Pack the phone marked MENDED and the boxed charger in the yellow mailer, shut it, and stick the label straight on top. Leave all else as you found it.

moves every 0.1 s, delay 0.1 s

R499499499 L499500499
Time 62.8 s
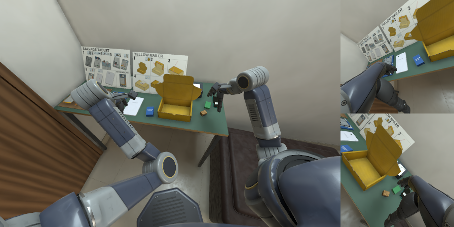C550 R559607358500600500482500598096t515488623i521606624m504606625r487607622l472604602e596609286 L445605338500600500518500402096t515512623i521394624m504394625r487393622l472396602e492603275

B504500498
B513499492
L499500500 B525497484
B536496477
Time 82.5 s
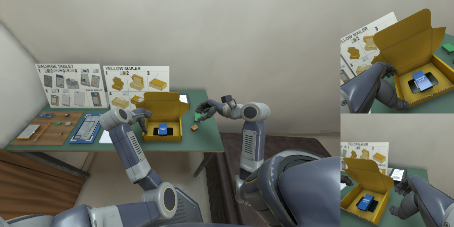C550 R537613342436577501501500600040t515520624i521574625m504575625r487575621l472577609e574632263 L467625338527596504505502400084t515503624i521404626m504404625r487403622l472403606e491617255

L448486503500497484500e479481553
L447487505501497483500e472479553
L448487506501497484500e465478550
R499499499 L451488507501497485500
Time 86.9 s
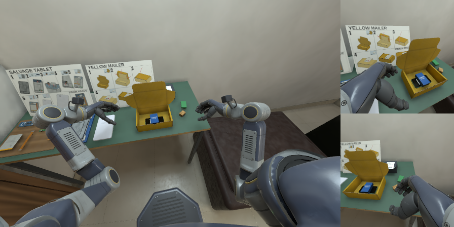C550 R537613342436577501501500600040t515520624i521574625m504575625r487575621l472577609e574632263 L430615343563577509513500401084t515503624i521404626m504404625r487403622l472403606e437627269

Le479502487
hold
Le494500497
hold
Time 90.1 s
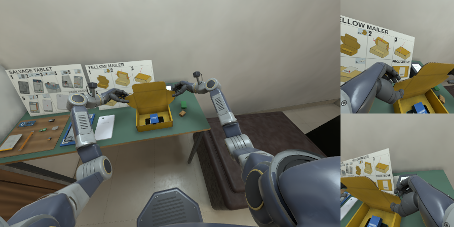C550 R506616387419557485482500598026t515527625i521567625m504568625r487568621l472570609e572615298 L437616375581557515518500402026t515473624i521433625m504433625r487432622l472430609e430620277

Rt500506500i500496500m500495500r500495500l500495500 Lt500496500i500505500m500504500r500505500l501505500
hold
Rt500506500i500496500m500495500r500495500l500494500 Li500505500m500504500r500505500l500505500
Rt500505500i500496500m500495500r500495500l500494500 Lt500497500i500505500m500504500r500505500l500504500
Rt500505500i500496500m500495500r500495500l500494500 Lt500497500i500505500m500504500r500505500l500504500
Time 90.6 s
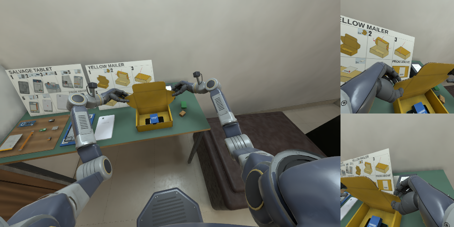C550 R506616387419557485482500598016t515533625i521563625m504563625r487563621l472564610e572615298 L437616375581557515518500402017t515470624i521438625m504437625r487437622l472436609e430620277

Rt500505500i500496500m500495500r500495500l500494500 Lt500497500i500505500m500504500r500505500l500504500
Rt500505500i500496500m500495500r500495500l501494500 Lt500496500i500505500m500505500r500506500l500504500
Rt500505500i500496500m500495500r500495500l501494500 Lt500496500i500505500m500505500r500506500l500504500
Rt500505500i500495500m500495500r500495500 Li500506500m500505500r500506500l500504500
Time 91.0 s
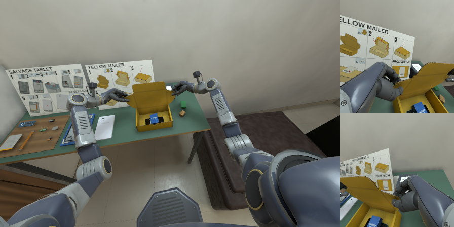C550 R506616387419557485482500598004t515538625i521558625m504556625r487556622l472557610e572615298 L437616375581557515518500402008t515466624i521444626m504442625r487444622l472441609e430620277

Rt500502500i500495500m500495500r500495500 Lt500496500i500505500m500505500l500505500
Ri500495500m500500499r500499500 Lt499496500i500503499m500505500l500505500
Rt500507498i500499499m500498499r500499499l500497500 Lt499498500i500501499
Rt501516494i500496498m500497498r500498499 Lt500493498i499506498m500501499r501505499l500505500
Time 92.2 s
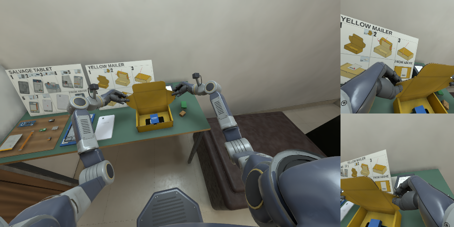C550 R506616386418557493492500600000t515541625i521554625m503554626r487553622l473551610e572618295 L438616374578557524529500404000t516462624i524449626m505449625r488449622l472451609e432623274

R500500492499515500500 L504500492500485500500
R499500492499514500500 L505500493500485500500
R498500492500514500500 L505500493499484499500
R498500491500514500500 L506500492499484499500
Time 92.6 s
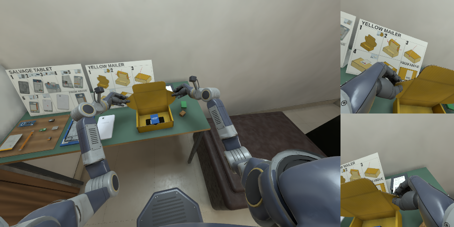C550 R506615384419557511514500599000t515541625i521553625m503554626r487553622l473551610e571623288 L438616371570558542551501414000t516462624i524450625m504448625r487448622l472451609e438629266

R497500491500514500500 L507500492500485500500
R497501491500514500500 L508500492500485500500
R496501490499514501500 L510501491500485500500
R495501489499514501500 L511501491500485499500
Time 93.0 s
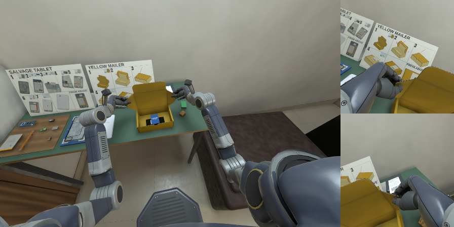C550 R506615382423557529535499594000t515541625i521554625m503554626r487553622l473551610e566628282 L440616369559558557570500428000t516462624i524450625m504448625r487448622l472451609e443632258

R494501488500514500500 L513501492500485499500
R492502488500514500500 L514502493500485500500
R491502489499514500500 L515502493500485500500
R490502489499514500500 L516502495499485500500
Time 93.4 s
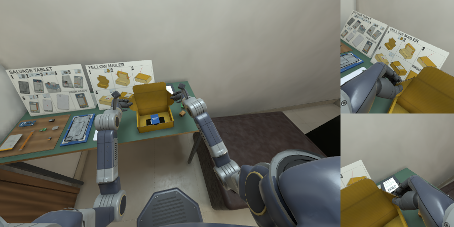C550 R504616378431557545554499584000t515542625i521554625m503554626r487552622l473551610e560631277 L443616366544557570584501446000t516462624i524449626m504448625r488449622l472451609e447634252

R490502490499514500500 L517502497499485500500t502479492i496515494
R489503491499514500500 L519503498500485500500
R487503492500514500500 L522503499500485500500
R483503491500513500500 L522505495501489500500t499479491i492518492
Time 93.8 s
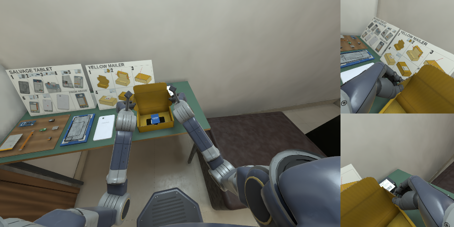C550 R502616375443557559572500570000t516542625i521556626m503554626r487551621l473551610e555632277 L448617364526557578595500469000t520462624i528448626m504450624r488452620l472451609e450634252

R479504491500512500500t500520491 L519512487504495501500m500501500
R481508487501509501500 L515519481507499502500
R489512481504503501500t500519492m502492496 L511525479507501501500t498480492i498518493
R495518477506499501500 L508528482506502501500t497482492i500518493m500505497
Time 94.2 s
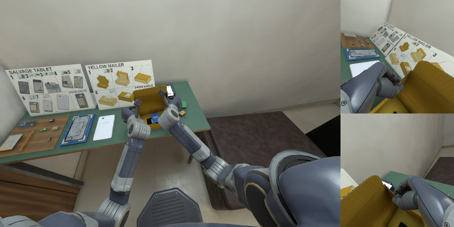C550 R498618371455555570584498555000t516543624i521559626m503555626r487550621l473551610e550631280 L452620358516550585598504479000t520460624i519445627m504448625r488452620l472451609e450635246

R497521478506498502500 L505528485504500501500
R497523482506497501500 L502524490502498500500t497484493i503517494
R498523486505495500500 L500517495500496499500
R501519490503494500500 L498511497499495498500t496484493i501518493
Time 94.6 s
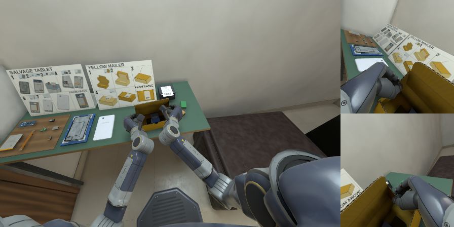C550 R498626364454546576583494555000t516542624i521559626m505555626r487550621l473551610e552636264 L453629353513544589598507482000t519459623i518445627m503448625r488452620l472451609e446637235

R506513494501494500500 L498506498499495498500i501520492
R507508496t499518492i499482493 L499503498499496499500
hold
L501500500t497481492m501505498l496499501
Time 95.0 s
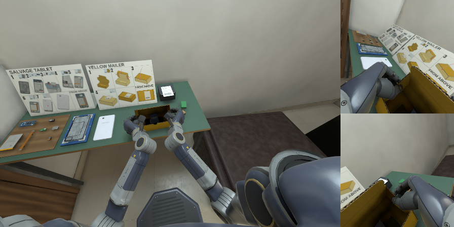C550 R501630361450544574580492559000t517542624i522557626m505554626r487550621l473551610e553637252 L452631352507544589599505490000t517461624i522447626m503448624r488452620l475451609e447637235

hold
Lm501504498l494499501
Rt499510496i498492497m500496498 Ll501502499
R499503498t500501500i500501500m500501500
Rt500499500i500502500m500502500r500502500l500502500 Lt496481492l503502499
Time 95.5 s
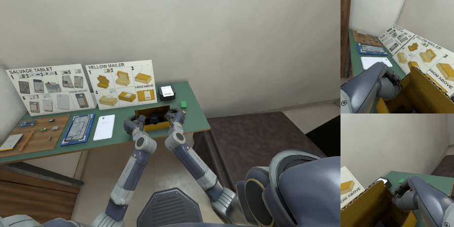C550 R501630361450544574580493559000t517541625i523557626m505554626r487550621l473551610e553637251 L452631352507545589599505490000t517461624i522447626m504449625r488452620l473451609e447637236

R500502498t500497500i501503500m500503500r500503500l500503500
R500501498t499496500i500503500m500503500r500505500l500505500
R500499498500499500500t499491500i500506500m500507500r500511500l499511500
R502497493t499484500i500514499m500514500r500516501l500517500
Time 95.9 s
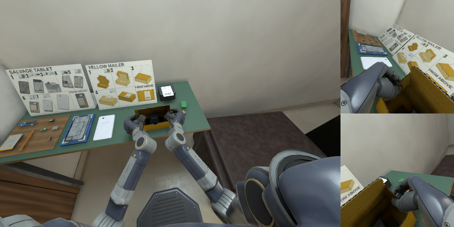C550 R501630360449545573580493560007t517538625i523561626m505558626r487554620l473554610e553637251 L452631352507544589599505489000t517461624i522447626m504449625r488452620l474452609e447637236

R506495483t499478500i498521499m500519500r500518501l500523500
R511493478498497498500t499474500i498524500m499521500r500527501l500526500
R517491480496493495500t499473500i498525500m499522500r500523501l500524498
R522489487495489493500t499474499i499523499m499526500r500529500l500520495
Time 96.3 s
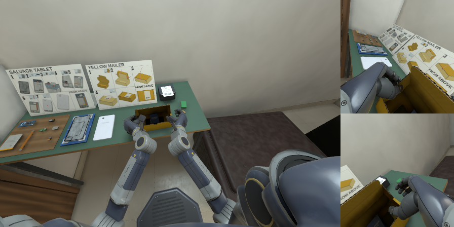C550 R504628353447548570577493563056t516512625i522586626m505580626r487580622l472584610e552636243 L452631352508544589599505489000t517461624i522447626m504449625r488452620l474452609e447637236

R523489495494487492500t500481498i500514499m500523499r500522499l501514494 Lt495481492m500503499l502500500
R522490499493486492500t500488498i500507499r500515499
R522490500493485491500i500503499l500507496
R521490500494484491500r500502500 Li497518492l497499500
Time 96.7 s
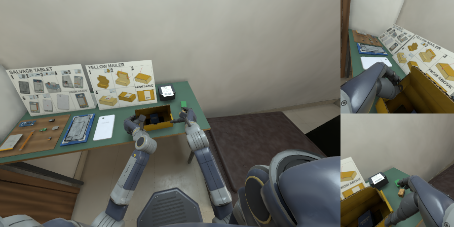C550 R514624351441560554563491577096t515489623i521604625m504605625r487606622l473600605e550635237 L452631352508544589599505489000t517461624i522447626m504448625r488452620l476452609e447637236

R520490500494485491500
R515488501495485490500
R509485503497485488500
R502484505498486488500
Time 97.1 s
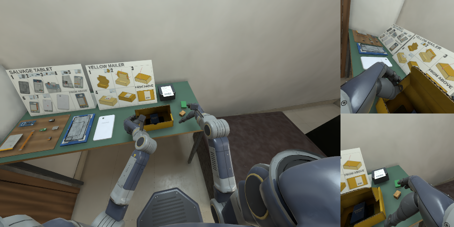C550 R521620351441572536542490590096t515487623i521606624m504606625r487607622l473601604e550637247 L452631352507545589599504489000t517461624i523448626m504449625r488452620l473451609e447637236

R497482508500486488500
R494480509502486487500e514493543
R492480509502487487500
R492481509502487487500
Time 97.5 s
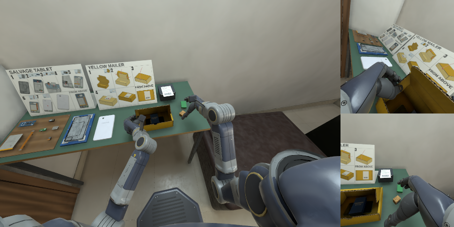C550 R520613354450583524520484597096t515487623i521606624m504606625r487607622l473601604e555635266 L452631352507545589599504489000t517461624i523448626m504449625r488452620l473451609e447637236

R491481509502487487500
R487481507502488487500
R480482504502489486500
R469485499501491485500
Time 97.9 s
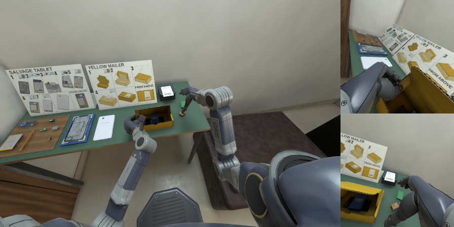C550 R516605358463591518498480598096t515487623i521606624m504606625r487607622l473601604e559629283 L452631352507545589599504489000t517461624i523448626m504449625r488452620l473451609e447637236

R457489492501495484500
R449492488501497483500
R446494487501498483500
R455504487500499486500
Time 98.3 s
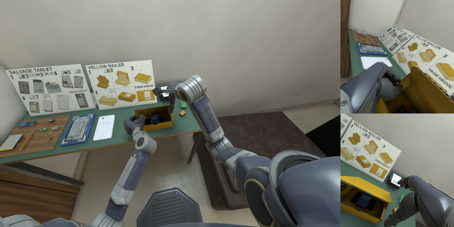C550 R498601355486598517485481597096t515487623i521606624m504606625r487607622l473601604e553619299 L452631352507545589599504489000t517461624i523448626m504449625r488452620l473451609e447637235

R473522488499500492500e488499501 Lt494481492i496519492
R489531490498500496500
R498529493
R500520496499499500500 Li499517493
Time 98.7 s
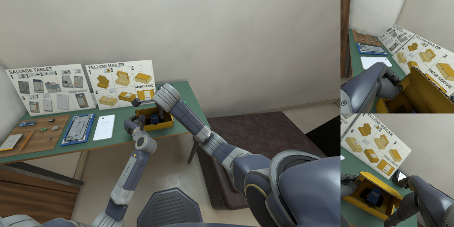C550 R488610350498599515482485597096t515487623i521606624m504606625r487607622l473601604e547617302 L452631352508544589599505489000t516462624i521448626m504449625r488452620l473451609e447637236

R500509498
hold
Li503515494
hold
Lt499490496i502509497m500501499
R501500498 Lt499500500i499501500m500501500
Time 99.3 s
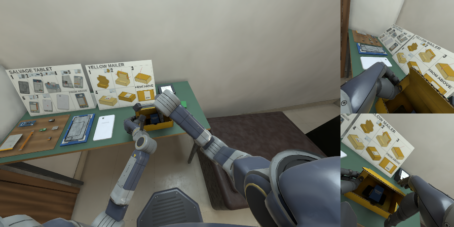C550 R488614350498599514482486597096t515487623i521606624m504606625r487607622l473601604e548620298 L452631352508544589599505489000t514462624i519448626m504449625r488452620l473451609e447637236

R501501498499500500500 L500500498t499502500i498499500m500499500r500498500l500498500
R500502498 Lt499503500i497497500m500497500r500497500l500497500
R500502498 L500500498t499503500i498497500m500496500r500495500l500495500
R501503498 L501499498t500507500i498487500m500490501r500492500l499489501
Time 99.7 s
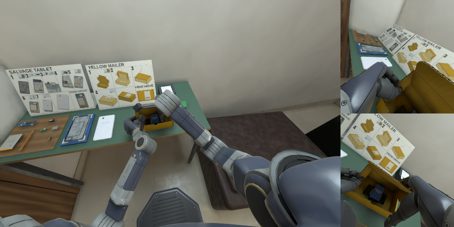C550 R488615349497599513482487597096t515487623i521606624m504607625r487607622l473601604e548620298 L452631351508545589599505489003t514465624i516445626m504447625r488450620l473449609e447637235

R501503498i500499500 L501500491t501515500i500485499m500484501r500482501l499481501
R501503498499499500500 L501501480t501522500i501476500m500477500r500479502l499477501
R501502498 L494500473499504500500t501526500i503478500m500476500r500470501l500475500
R500502498 L481497471498510501500t500525500i502477500m500475500r500476501l500474497
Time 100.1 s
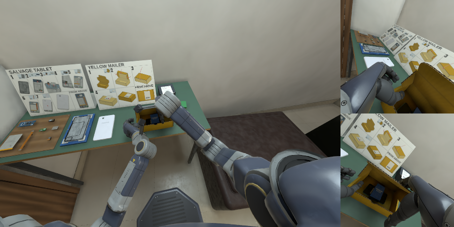C550 R488616349497599513481487597096t515487623i521604625m504607625r487607622l473602604e549621297 L452631346509545589599505488041t515482624i516426626m504427626r488431622l472427610e445637231

R500504497499500499500 L470495474496514501500t500514500i504484499
R500509496i500502499 L465494479495517501500r500489500l501491497
R501512496498500500500i500503499 L467492487496518502500l501497499
R501513496498500500500 L474490494496518504500
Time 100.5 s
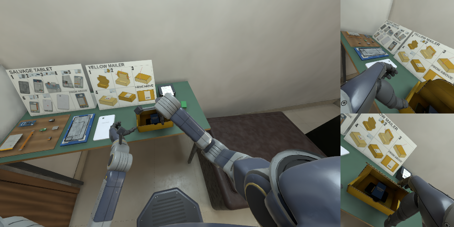C550 R488618349498599512481488597096t515487623i521604625m504606625r487607622l473602604e549622296 L441630337524550583595504469079t514501625i520407626m504407626r488410622l472405607e442634214

R501512497498500500500i500503499 L483490501495517505500
R501513497498500499500 L490490507494517506500
R501513497498500499500 L494491511494517507500
R501513497498500500500 L495491512494517507500
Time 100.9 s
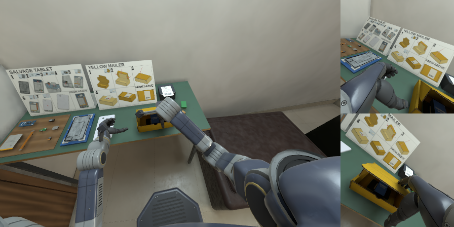C550 R488624347498600510481490598096t515487623i521607624m504608625r487607622l473602604e550624293 L433626337542559569582508443080t515500625i521406625m504406626r488406622l473405607e444635216

R501513497498500500500i500499500m499498501 L495491511494517507500
R502514497498500499500 L496491511494518507500
R502514497498500499500i500499500 L496491511494518507500
R501513498498500500500m500498501 L495491511495517507500
